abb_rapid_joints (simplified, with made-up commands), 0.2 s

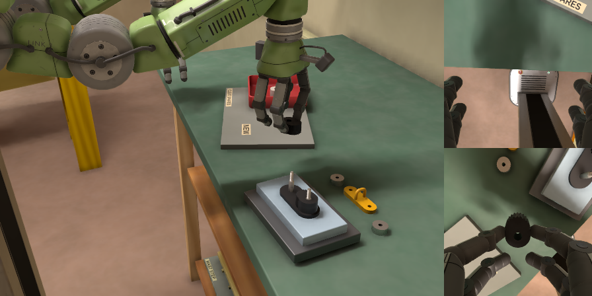R joints 5 -20 84 51 117 152 -103, 483 -233 112, 1 1 -100, -82 -57 -1, 26, tips 18 -21 147, 18 21 147, -18 17 145, -18 -18 145. L joints -9 -54 87 82 113 156 -148, 356 155 96, 0 0 -100, 0 -100 0, 126, tips 18 74 147, 18 -74 147, -18 -74 147, -18 74 147. Torso joints 840. Base. Camera 168 -927 491, 24 83 -50, 95 -30 -3
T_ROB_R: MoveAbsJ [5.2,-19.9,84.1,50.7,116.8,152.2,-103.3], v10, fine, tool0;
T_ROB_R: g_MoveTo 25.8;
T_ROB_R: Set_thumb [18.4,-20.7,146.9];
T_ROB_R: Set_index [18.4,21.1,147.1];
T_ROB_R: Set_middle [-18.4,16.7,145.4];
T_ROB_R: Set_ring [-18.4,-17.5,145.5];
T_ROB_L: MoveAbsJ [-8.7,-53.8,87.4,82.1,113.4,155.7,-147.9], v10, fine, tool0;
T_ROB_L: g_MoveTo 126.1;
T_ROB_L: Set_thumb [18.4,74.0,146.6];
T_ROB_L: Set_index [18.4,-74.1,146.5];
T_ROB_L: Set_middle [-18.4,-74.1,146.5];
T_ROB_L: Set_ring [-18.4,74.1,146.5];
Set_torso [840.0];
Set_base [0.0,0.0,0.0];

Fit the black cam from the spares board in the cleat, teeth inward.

T_ROB_R: MoveAbsJ [12.4,-22.6,85.2,52.5,115.1,153.7,-99.9], v300, fine, tool0;
T_ROB_R: g_MoveTo 10.7;
T_ROB_R: Set_thumb [18.4,-17.7,145.9];
T_ROB_R: Set_index [18.4,16.5,146.0];
T_ROB_R: Set_middle [-18.4,17.2,146.2];
T_ROB_R: Set_ring [-18.4,-18.8,146.1];
T_ROB_L: MoveAbsJ [-8.8,-53.8,87.4,82.1,113.3,155.7,-147.9], v10, fine, tool0;
Set_base [-0.1,0.0,0.0];
